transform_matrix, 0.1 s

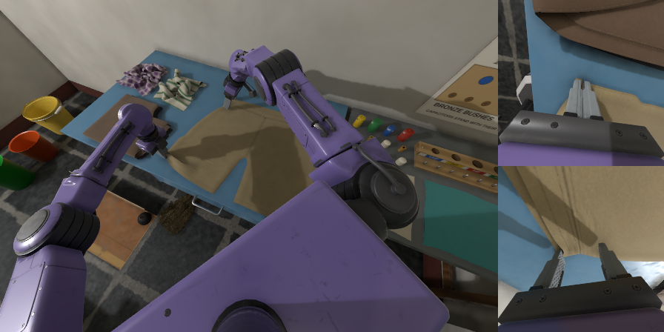R 701 -349 825, 28 16 -95, -51 86 0, 60. L 611 20 815, 0 0 -100, 50 -86 0, 4. Base. Head -35 62. Camera 102 -37 1432, 39 -27 -88, -57 -82 0
right matrix: -0.816 -0.508 0.277 0.701 -0.481 0.862 0.161 -0.349 -0.321 -0.002 -0.947 0.825; gripper: 0.060
left matrix: 0.865 0.502 0.001 0.611 0.502 -0.865 -0.001 0.020 0.000 0.002 -1.000 0.815; gripper: 0.004
base: 0.000 0.000 0.000
head: -0.611 1.081

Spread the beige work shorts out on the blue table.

right matrix: -0.816 -0.508 0.277 0.701 -0.481 0.862 0.161 -0.349 -0.321 -0.002 -0.947 0.819
left matrix: 0.865 0.502 0.001 0.611 0.502 -0.865 -0.001 0.020 0.000 0.002 -1.000 0.814; gripper: 0.001
